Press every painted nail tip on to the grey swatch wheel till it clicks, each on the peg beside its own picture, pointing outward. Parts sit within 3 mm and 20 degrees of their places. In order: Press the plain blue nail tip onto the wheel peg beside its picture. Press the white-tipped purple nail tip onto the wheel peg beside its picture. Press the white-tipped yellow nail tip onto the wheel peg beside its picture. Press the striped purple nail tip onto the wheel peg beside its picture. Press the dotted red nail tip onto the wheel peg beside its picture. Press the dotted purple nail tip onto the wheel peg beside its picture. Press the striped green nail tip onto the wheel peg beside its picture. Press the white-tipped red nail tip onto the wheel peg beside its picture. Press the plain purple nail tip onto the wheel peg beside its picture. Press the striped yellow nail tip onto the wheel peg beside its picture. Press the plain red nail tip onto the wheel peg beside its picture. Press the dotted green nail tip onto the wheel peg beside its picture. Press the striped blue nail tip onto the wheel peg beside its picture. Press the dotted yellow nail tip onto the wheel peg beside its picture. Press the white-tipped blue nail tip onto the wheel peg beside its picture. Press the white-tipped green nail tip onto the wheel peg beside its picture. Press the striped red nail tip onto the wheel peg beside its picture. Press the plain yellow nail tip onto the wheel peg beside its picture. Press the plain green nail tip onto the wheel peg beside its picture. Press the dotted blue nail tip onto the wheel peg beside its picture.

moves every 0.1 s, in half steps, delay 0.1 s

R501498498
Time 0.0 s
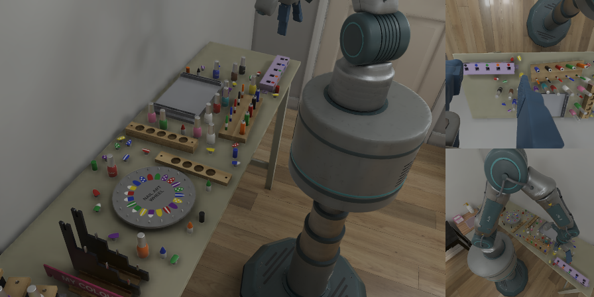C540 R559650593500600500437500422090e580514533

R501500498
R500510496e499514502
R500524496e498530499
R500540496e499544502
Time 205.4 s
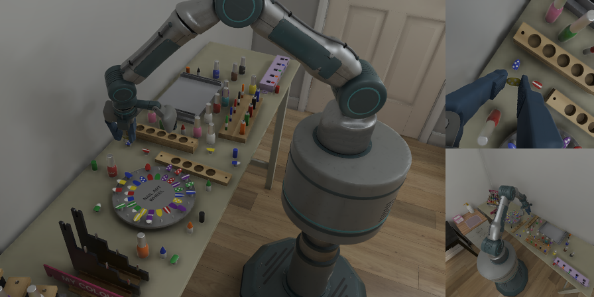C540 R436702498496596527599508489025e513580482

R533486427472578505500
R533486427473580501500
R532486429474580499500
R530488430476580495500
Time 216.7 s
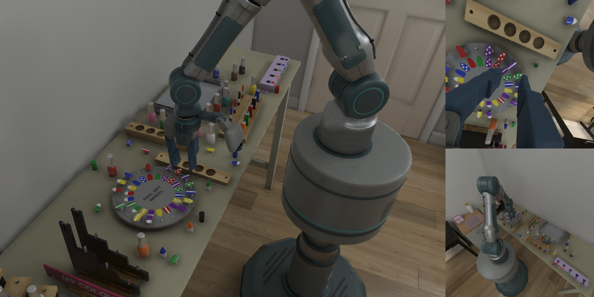C540 R485691461505600498595495470034e541553472

R483468609505500504500
R482476611504500506500
R482484606
R487490586503500503500
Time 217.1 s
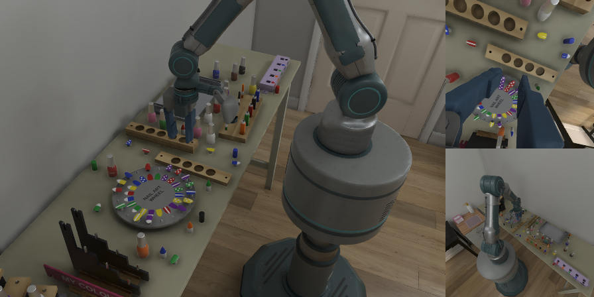C540 R481685483501600499595498470034e545550483

R490496559
R497498530504500502500
R501498512
hold
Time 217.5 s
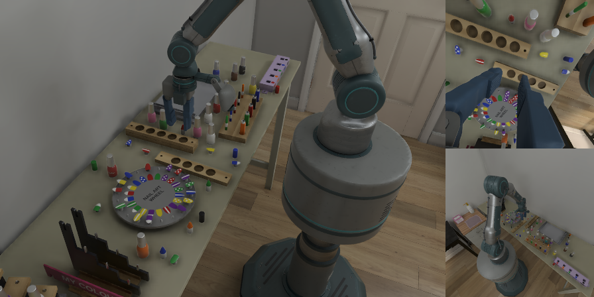C540 R479685494500600500595500470034e544551489

hold
B499502500
B494508500
B488518500
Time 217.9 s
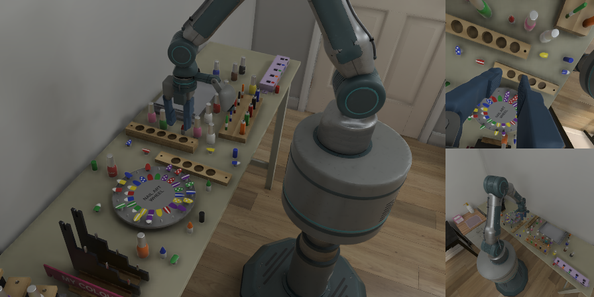C540 R479684494500600500595500469034e545551488

B482528500
B476537501
R499498497 B471545501
B467551501
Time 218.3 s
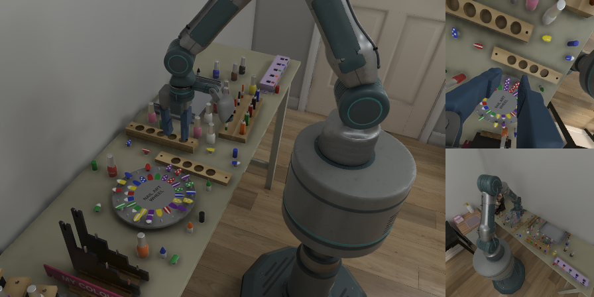C540 R478684479500600500595500470034e543550476

B464555500
B462558500
B461559501
B462558501
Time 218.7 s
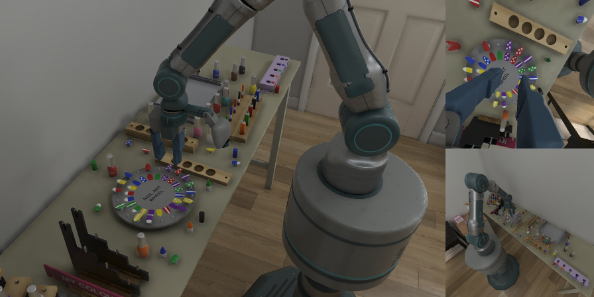C540 R475684452500600500595500470034e541551450

B464556501
B466552500
B470546501
B475539501
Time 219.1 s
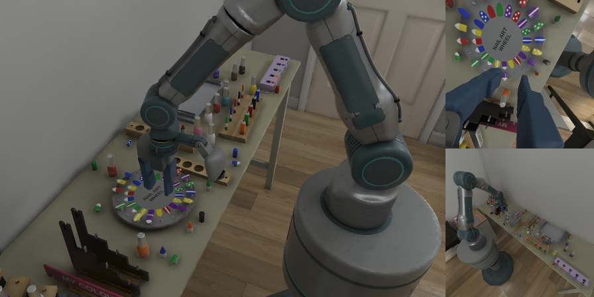C540 R472685425500600500595500470034e538551422

B480530501
B486521500
B493511500
hold
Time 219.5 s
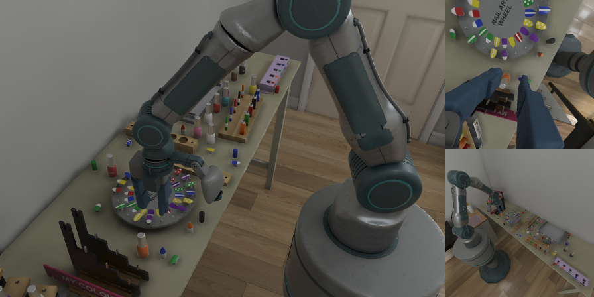C540 R471684411500600501595500470034e537551407

hold
hold
hold
hold
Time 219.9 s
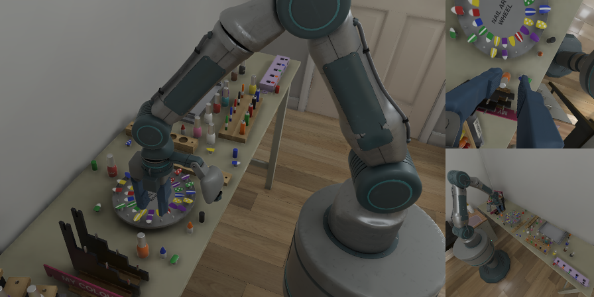C540 R471684411500600500595500470034e536551406

hold
hold
R521492527500498500500
R541488554
R559492582499496497500
